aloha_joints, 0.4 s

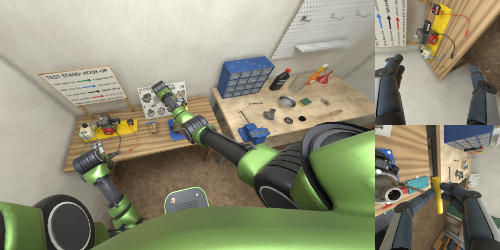R joints -22 47 44 -14 -96 105, 694 -112 1141, 9 -81 -59, 7 -58 81, 8, tips 0 -12 145, 12 13 146, -12 13 147. L joints 26 -15 134 0 -109 0, 426 386 1147, 69 33 -65, -58 -28 -76, 126, tips 0 75 145, 12 -74 147, -12 -74 147. Torso joints 842. Base. Head -12 58. Camera 102 -13 1834, 52 -11 -85, -21 -98 0
[0.447, -0.267, 2.347, 0.002, -1.908, 0.000, 1.00, 0.000, 0.075, 0.145, 0.012, -0.074, 0.147, -0.012, -0.074, 0.147, -0.392, 0.826, 0.775, -0.238, -1.667, 1.835, 0.06, 0.000, -0.012, 0.145, 0.012, 0.013, 0.146, -0.012, 0.013, 0.147, 0.842, 0.000, 0.000, 0.000, -0.208, 1.014]

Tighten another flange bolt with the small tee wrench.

[0.447, -0.267, 2.347, 0.002, -1.908, 0.000, 1.00, 0.000, 0.075, 0.145, 0.012, -0.074, 0.147, -0.012, -0.074, 0.147, -0.392, 0.824, 0.779, -0.237, -1.667, 1.835, 0.19, 0.000, -0.022, 0.145, 0.012, 0.022, 0.146, -0.012, 0.023, 0.146, 0.842, 0.000, 0.000, 0.000, -0.208, 1.014]
